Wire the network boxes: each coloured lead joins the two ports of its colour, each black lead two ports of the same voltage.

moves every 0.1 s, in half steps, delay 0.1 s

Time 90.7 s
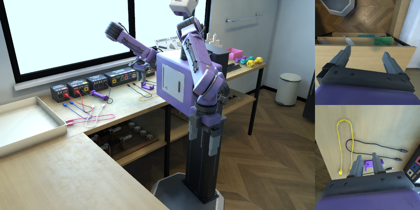C527 R473682696502600504416499554030e439583630 L538638440500600500552500414094e531560520

R630510523502520499500e513520611
R630508520502522499500e520522614
R631504507502532499500e526526609
R630502494501542497500
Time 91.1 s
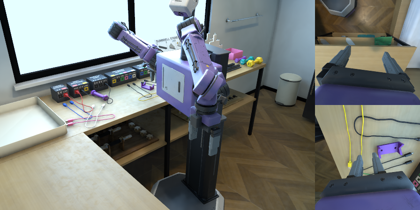C527 R495684700502600504423499564030e440586650 L538638440500600500552500414094e531560520

R621514480501552497500
R607526473501554497500
R572540479500540500500
R538542489500522500500
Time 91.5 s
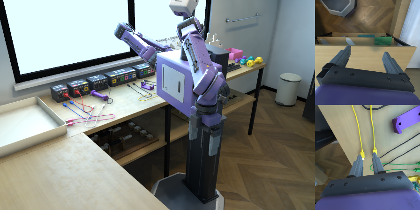C527 R517686698504600503444500583030e446591668 L538638440500600500552500414094e531560520

R512530497
hold
hold
R500500500
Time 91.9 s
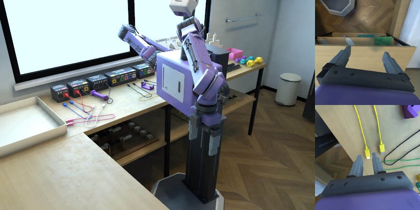C527 R522692697504600502452500588030e450595675 L538638440500600500552500414094e531560520

hold
R500502500
R500512500
R500524500
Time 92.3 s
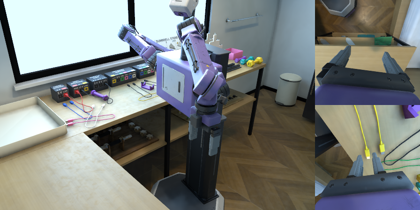C527 R522692697504600503452500588030e450595675 L538638440500600500552500414094e531560521

R500540500500502500500
R500550500
R500550500
R500540500
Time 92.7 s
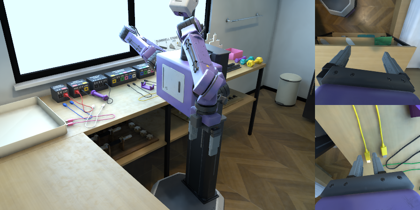C527 R522699697504600502453500588030e451597678 L538638440500600500552500414094e531560521

R500524500
hold
hold
hold
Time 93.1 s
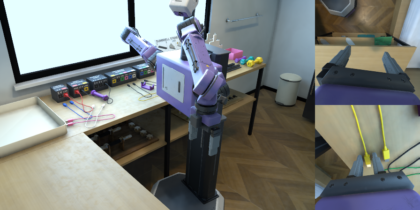C527 R522703697504600502453500588030e453599681 L538638440500600500552500414094e531560521

R500500500500500500470
hold
hold
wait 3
R500484500
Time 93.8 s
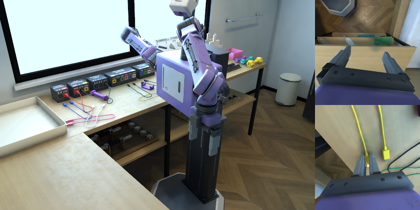C527 R522703697504600503453500588015e453599681 L538638440500600500552500414094e531560521

R500462500
R500428500
R502400499
R502380499
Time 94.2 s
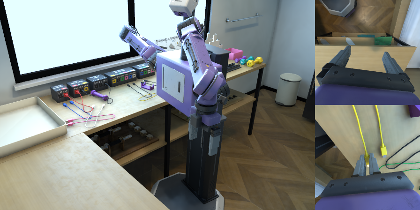C527 R522695697504600503453500588015e451597678 L538638440500600500552500414094e531560521

R502372499e469470442
R500368500e471478445
R500368500e474482450
R494368502499496498500e482480450
